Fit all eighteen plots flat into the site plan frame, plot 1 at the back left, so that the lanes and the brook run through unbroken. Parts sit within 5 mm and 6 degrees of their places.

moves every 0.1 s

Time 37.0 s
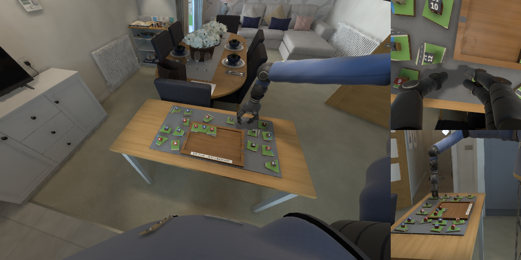C550 R586668412498600500402498521034t500471676i515528678m485527678e653541336

R537499504500537499500e514507486
R537498504500536499500e511505488
R537498504500537499500e512507487
R536498503500537499500e512509487
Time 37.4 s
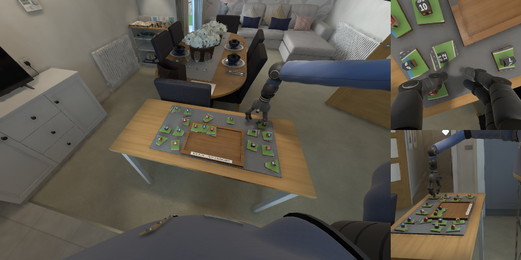C550 R602668415498600500427499568034t500471676i515528678m485527678e660543329

R537499503500536499500e511508488
R535500503500535499500e507508491
R534501503500533499500
R527504503500527499500
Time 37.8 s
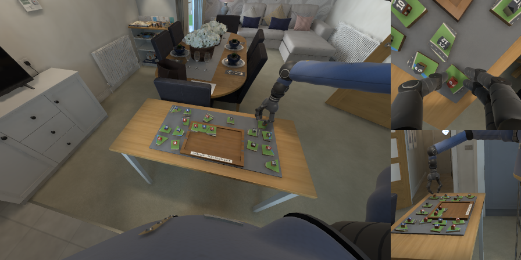C550 R617668416499600500470500595034t500471676i515528678m485527678e664544324

R520505503500521499500
R512507500500513499500
R505505499500506500500
R501502499
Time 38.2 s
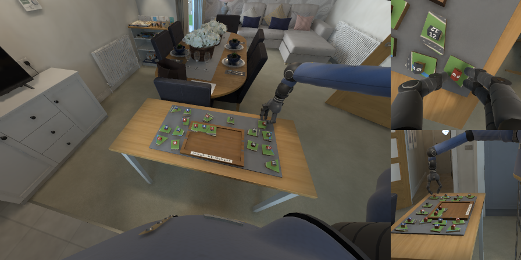C550 R624671417499600500491500600034t500471676i515528678m485527678e665547323

hold
hold
hold
R499503499
R499508499
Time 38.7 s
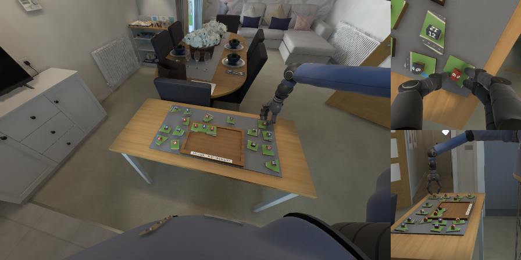C550 R624671417499600500491500600034t500471676i515528678m485527678e665548323

R499512499
R499512499501500500500
R499509498
R499503498
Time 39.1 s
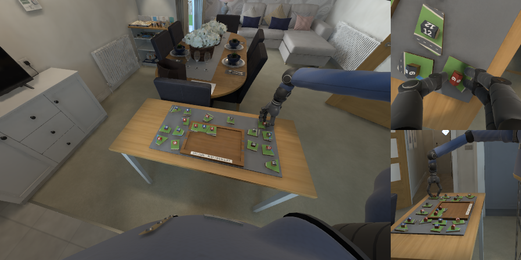C550 R624677417499600500491500600034t500471676i515528678m485527678e665550323

R499500499
hold
hold
hold
Rt500504500i500495500m500494499
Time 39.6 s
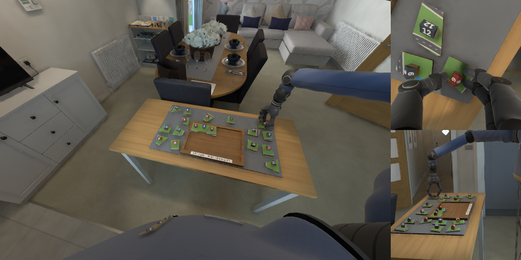C550 R624678417499600501491499600034t500471676i515528678m485527678e665551323

R499499499
Rt500504500m500494500
Rt500504500i500495500m500495500
Rt500504500i500495500m500496500
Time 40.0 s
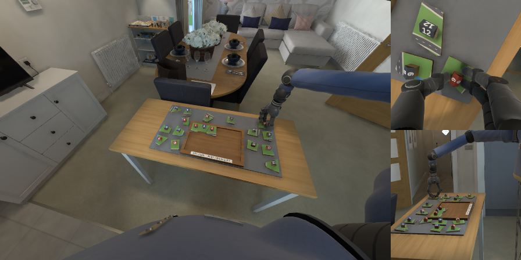C550 R624678417499600501491499600023t500476676i515522678m485521678e665551324

Rt500504500
Rt500506498i500496498m500495498
R499497498t500513495i500491496m500489496
R499493498t500517492i500488495m500485494
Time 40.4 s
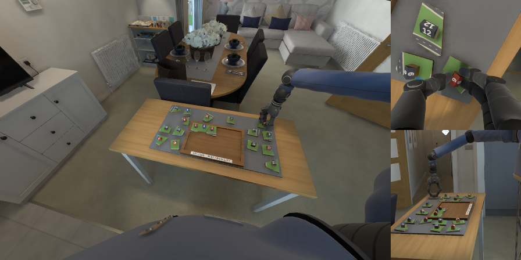C550 R624678417499600501491499600012t500482675i515514675m485519678e665551323

R499487499t500514494i500492497m500486495
R497479499500498500500t500512496i500496499m500484495
R495474498500493500500t500508497i500499500m500486495
R489474495500484500500t500505498i500502501m500488496e500487500
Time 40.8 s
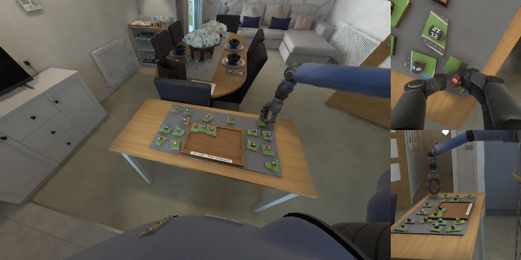C550 R623670417499600501484499599011t500483675i515512675m485519678e666548322

R484478492500475500500t500505498m500490497e498486502
R479485492500468500500t500506498i500501500m500488496e495489505
R477494491499465500500t500507498i500499500m500487496e495494506
R477497490499464500500t500508498i500498500e495496506
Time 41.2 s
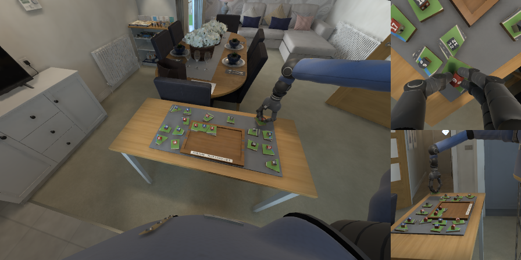C550 R614664413499600500441499581012t500482675i515513675m485519678e665542323

R477496491500463501500e495494506
R477499489500463501500t500507498m500489497
R477498490500464500500t500505498i500501500m500491497
R477498490499464500500t500503499m500492498
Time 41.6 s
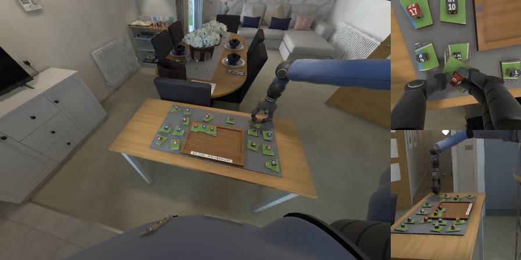C550 R605664409499600500408499540012t500482676i515513676m485519678e663540325

R477498490499464500500t500502500i500503501m500493498e492494509
R477498490500463501500t500501500m500494498e493494508
R477498490500463501500e494494507
R477498490500464501500t500501499i500502501m500495498e490494510
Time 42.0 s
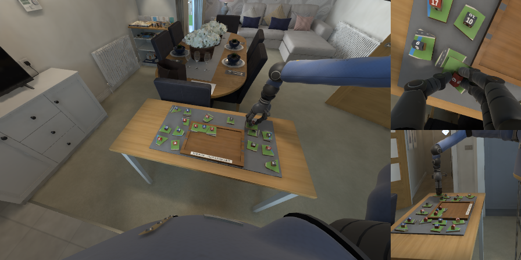C550 R596665406499600499401499487015t500480677i515515677m485519678e660537328

R477500490499464500500
R477497491500463500500m500496499
R477498490500463500500t500504499m500495498
R477498489500464500500t500506498i500498499m500494498e490494510
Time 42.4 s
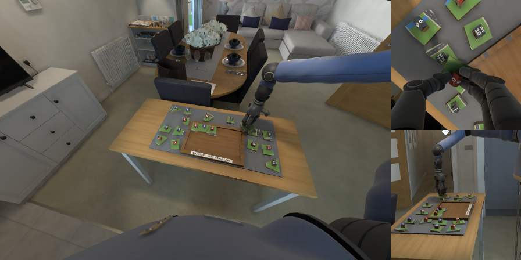C550 R587664402500600498422499438015t500479676i515516677m485518678e656534332

R477498490500464501500m500493498e488492511
R476498490500463501500
R477498490500463500500
R477498490500464500500t500504499
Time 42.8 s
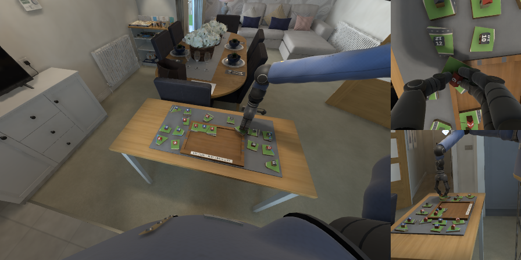C550 R577665398501600498465499406014t500480676i515515677m485519678e652531336

R477499490500465500500
R480503490500468500500e487496511
R483507492500472500500
R487511494500480500500t500504499
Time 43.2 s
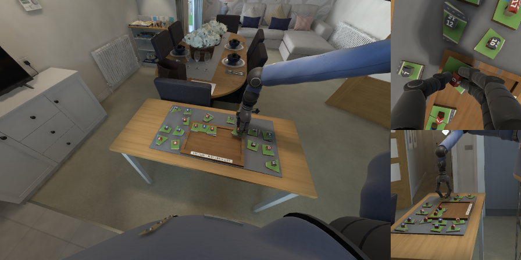C550 R570667395502600499509499400014t500480676i515515676m485519678e647529341

R491513496500488501500t500503499m500494498
R496511497500494500500i500501500
R499508498500498500500
R499503499
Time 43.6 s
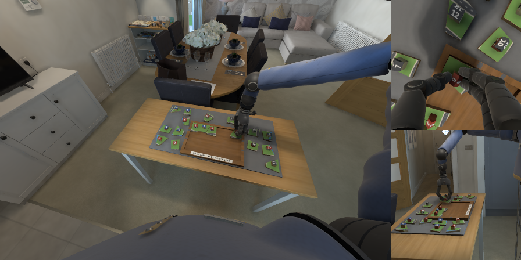C550 R568672394502600499517499401015t500480676i515515676m485519678e645531343

R499500499
hold
hold
R499499498500499500500m500493498
R499500498499498500500t500504499i500499500
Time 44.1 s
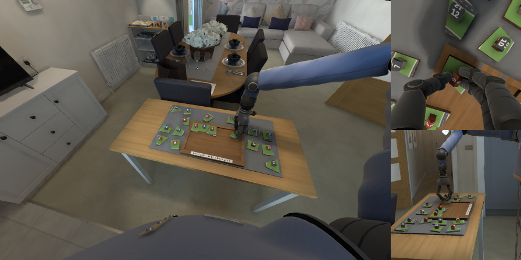C550 R568672394502600499517499402015t500480676i515515677m485518678e645532343

R499500498
R499500499
R499502499
R499504499t500503499i500501501m500495498e502512500
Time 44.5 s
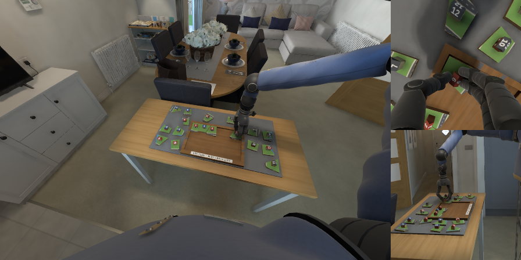C550 R568673394502600498518498402014t500480677i515515676m485518678e645532343

R500504499t500502499e505516498
R501502499e506515497
R501500500i500501500m500496498e502509499
R501500500e502505499
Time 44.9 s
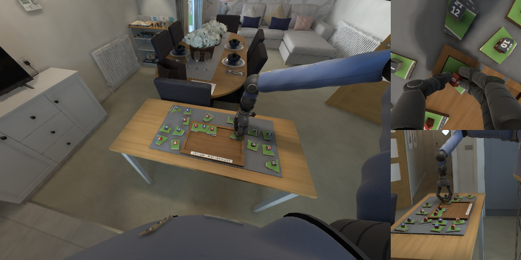C550 R569675394502600498518498402016t500479676i515516677m485518678e646537342

R500501500t500503499m500495499
R499502500t500505498i500499499m500494498
Rt500506498i500497499m500493498
hold
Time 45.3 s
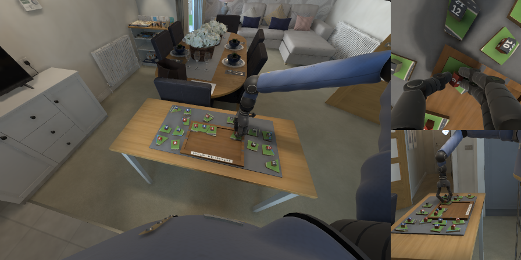C550 R569676394502600498518498402014t500480676i515515677m485518678e646538343

Rt500506498m500492497
hold
Rt500504499m500494498
Rt500501500m500498500
R500498499t500499500i500501500m500501500
R500497499t500498500i500503500m500502500
R499497499t500497500i500504500m500503500
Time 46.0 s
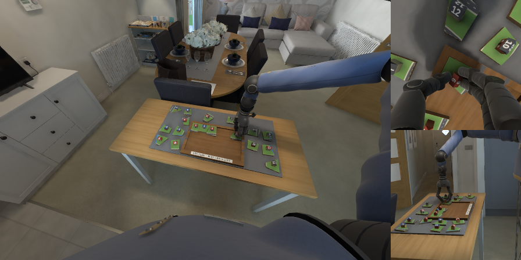C550 R569676394502600498518498402015t500479676i515514676m485519678e647538342

Rt500496500i500505500m500504500
R499496499t500493500i500510501m500507500
R498492499t500495500i500509501
R496488499i500507501
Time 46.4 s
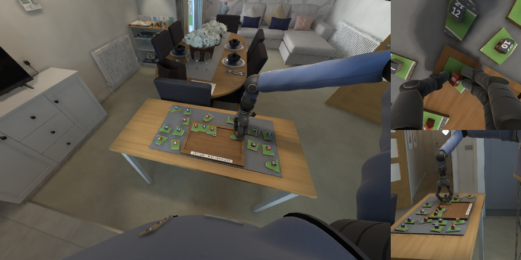C550 R569675394502600498518498402028t500473676i515522677m485525678e647537342

R486483498500502500500i500504501
R473480497500505500500
R457483496500508499500e475495520
R445488496500511500500e466497526
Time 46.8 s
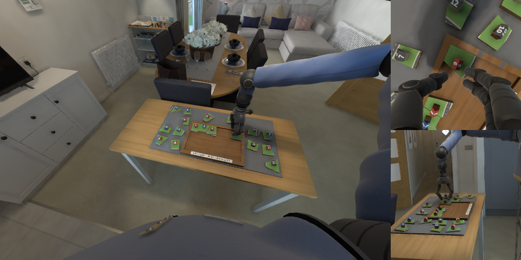C550 R558668393502600498511498401033t500472676i515527678m485527678e641534346

R440494495500512500500
R439497495500512500500
R439499494500512500500
R438498495501512501500e458507525
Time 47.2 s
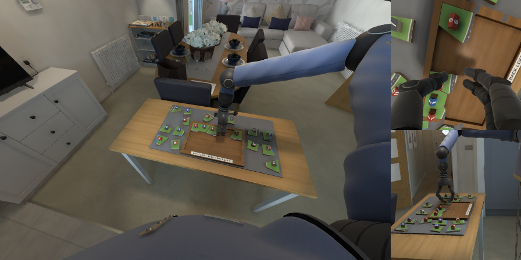C550 R534667391502600498494498400033t500472676i515527678m485527678e624536358

R439499494501512501500e454506524
R438498495500512500500e454507523
R438498495500512500500e454509521
R439498495501511501500e454510518
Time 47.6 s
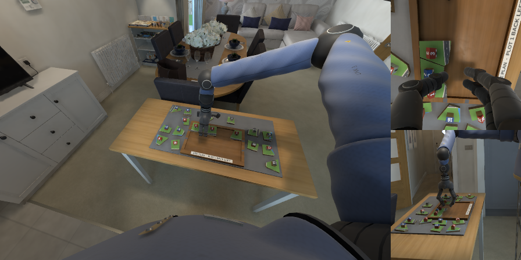C550 R508666389501600498476498403033t500472676i515527678m485527678e604538368

R440499494501511501500e453510516
R439499494501512501500e448510515
R438498495500512500500e448508514
R437498495500512500500e441494511
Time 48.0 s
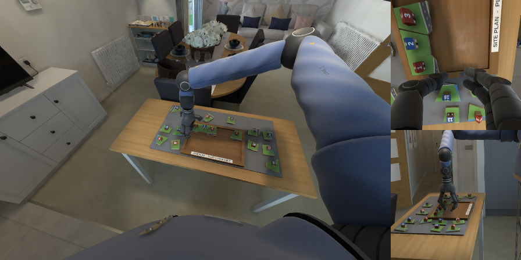C550 R486667388500600499462499408033t500472676i515527678m485527678e582541375

R438500495501512500500e441493508
R439499494501512501500e445501505
R440497495501512501500e447507503
R441498495501511501500
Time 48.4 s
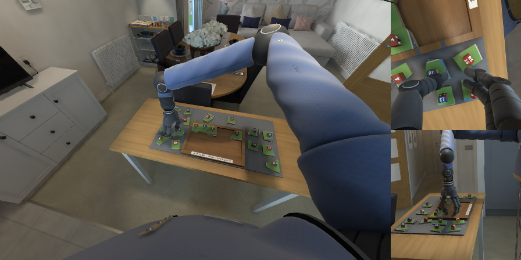C550 R457667386500600499444499417033t500472676i515527678m485527678e557540377

R446500495501510500500
R454503495501509500500
R466505497501507501500
R479507498501504501500
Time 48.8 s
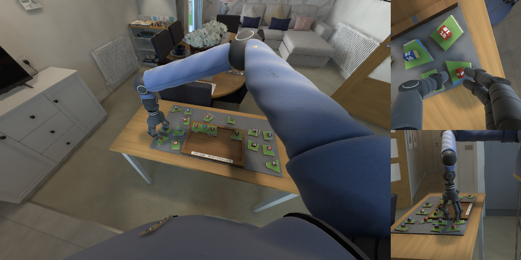C550 R438668384500600500434500425033t500472676i515527678m485527678e540544377

R491507498
R497506498
R500502499500500500500
hold
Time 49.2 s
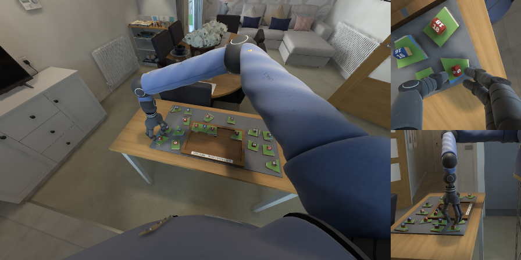C550 R436671384500600500433500426033t500472676i515527678m485527678e537547377

hold
R499499499
R499500499
R499505500
R499509500
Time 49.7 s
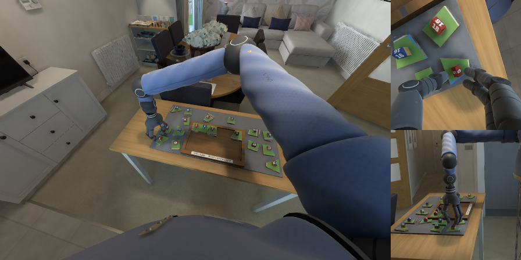C550 R436672384500600500433500426033t500472676i515527678m485527678e537547377

R499513500e495507501
R499513499
R499509499
R499505499
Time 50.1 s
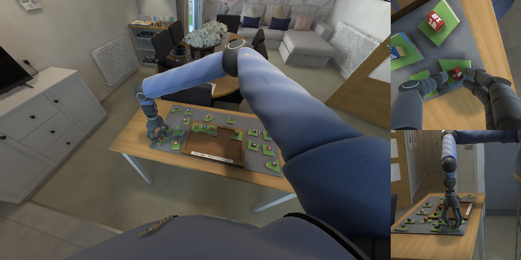C550 R436677384500600500433500426033t500472676i515527678m485527678e536550377

hold
hold
hold
R500500499t500505500i500495500m500494500
hold
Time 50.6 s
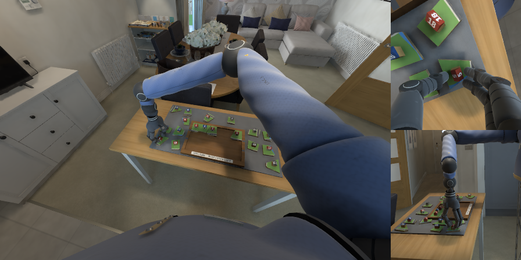C550 R436677384500600500433500426029t500474676i515525678m485525678e536550377

R499500499t500505500i500495500m500494500
Rt500505500i500495500m500495500
Rt500501500i500499500m500499500
Rt500507498i500495498m500494498
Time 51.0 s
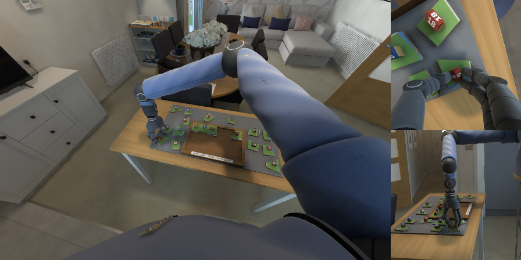C550 R435678384500600500433500426020t500478676i515521678m485520678e536551377

Rt500513495i500489496m500489496
R500498499t500518493i500486495m500486495
R500493499t500514494
R499487499t500512495i500485495m500495498
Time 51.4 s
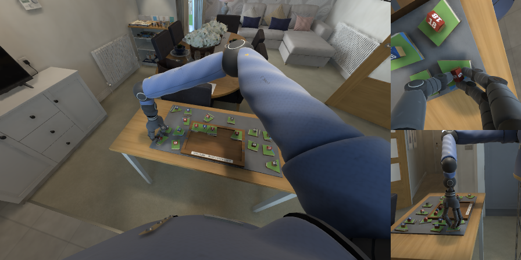C550 R435676384500600500433500426010t500483675i515521678m485510675e536550376

R500480499t500508497i500489497m500499500
R503475499t500504498i500492498m500503501e501475499
R514475501t500504499i500493498e508464499
R527478502t500503499i500492498m500502501
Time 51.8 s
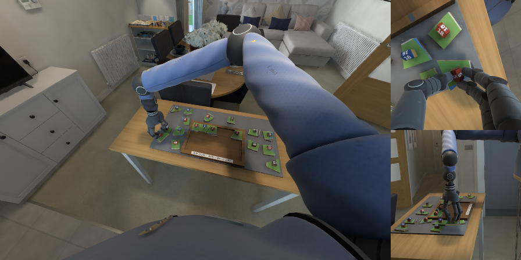C550 R440667384500600500433500426012t500482675i515521678m485512676e538540376

R543486505500499500500i500490497
R556494506i500491497
R562498507499498500500t500504499e557494500
R562499506e555492497
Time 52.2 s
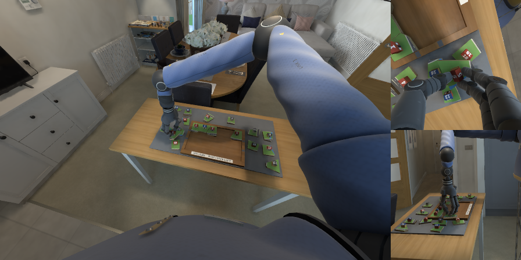C550 R463664387499600500434500425013t500481676i515520678m485513676e559534377

R560499506499498500500
R559499506t500504499i500493498
R560499506500499499500
R559499506500499499500i500494498
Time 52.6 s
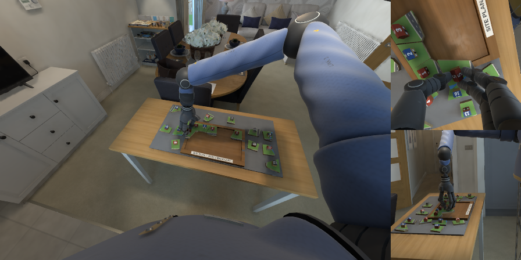C550 R488664390499600500436499423014t500481676i515520678m485513676e583532374

R559499506500498499500t500504499
R560499506t500503499
R561499506500498500500
R561498506i500495499m500501501
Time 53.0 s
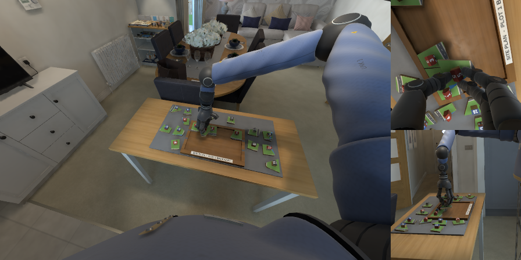C550 R514664393499600500438499422014t500480676i515520678m485513677e606531367

R561499506500499499500
R560500506500498499500m500501500e546498477
R558503506e542500477
R555506506t500502499e539503477
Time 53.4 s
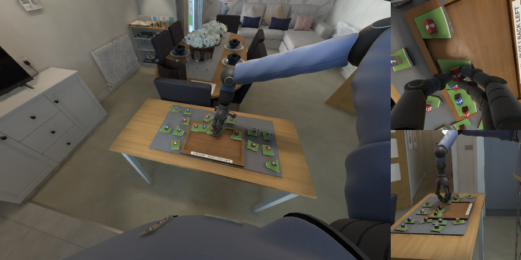C550 R539666397499600500439499420015t500480676i515520678m485514677e626532357

R546512504499499499500e530507482
R535513504t500503499e522509487
R521512502500499499500t500504499i500494498m500499500e514507492
R511509500t500505499
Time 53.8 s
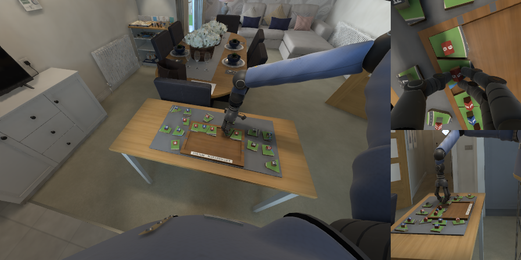C550 R552672398499600499441499420015t500480676i515520678m485514677e635534351

R503504499
hold
Rt500503499i500495499m500501501
Rt500502499i500496499
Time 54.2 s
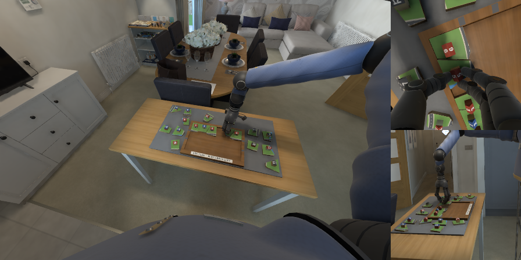C550 R553672398500600499441499420014t500480677i515520678m485514677e636535351

Rt500501500i500497499m500502501
R498498499501501500500
R498498499502501501500
R498498499t500501499m500501500
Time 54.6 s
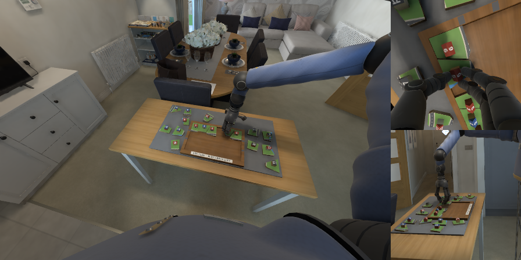C550 R553672398499600501440500420016t500479677i515520678m485515678e637535350

R499499499i500498499
R498502499m500501500
R499504499t500502499
R500504499t500504498i500496499m500499499
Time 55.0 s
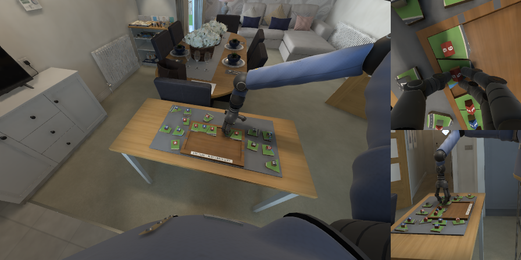C550 R553674398499600501440500420017t500479677i515520678m485516678e637536350

R501502500t500506498i500495499m500497499
R501501500t500507498i500494498m500496499
R502500500t500507498i500492498m500496499
R501501500t500506498m500498499
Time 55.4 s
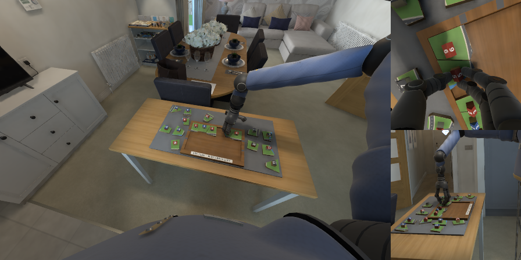C550 R554675399499600501440500420013t500481676i515520678m485513677e637537350

R500502500t500504499i500494498
R499502499t500502499i500495498m500501500
Rm500502501
Rt500501500i500496499m500503501
Rt500502500i500495499m500501501
